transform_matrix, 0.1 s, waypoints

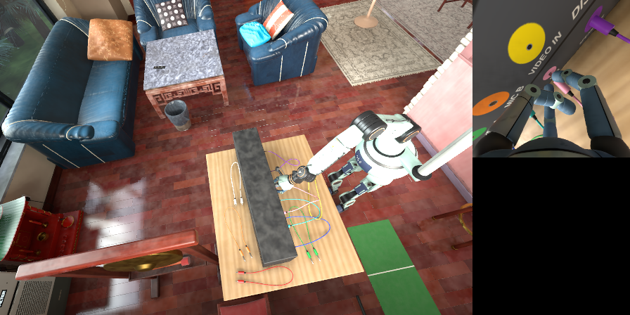R 703 15 65, 58 -24 -78, -81 -9 -57, 21, tips 0 28 103, 12 3 144, -15 4 145. Base. Camera 941 456 1254, -6 -51 -86, -96 27 -9
matrix: -0.064 -0.814 0.577 0.703 -0.968 -0.091 -0.236 0.015 0.245 -0.574 -0.782 0.065; gripper: 0.021; thumb: 0.000 0.028 0.103; index: 0.012 0.003 0.144; middle: -0.015 0.004 0.145
base: 0.000 0.000 0.000

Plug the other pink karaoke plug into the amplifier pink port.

matrix: -0.063 -0.804 0.591 0.701 -0.967 -0.096 -0.234 0.015 0.245 -0.587 -0.772 0.068; gripper: 0.023; index: 0.014 0.007 0.146; middle: -0.014 0.007 0.147
base: -0.001 0.000 0.000
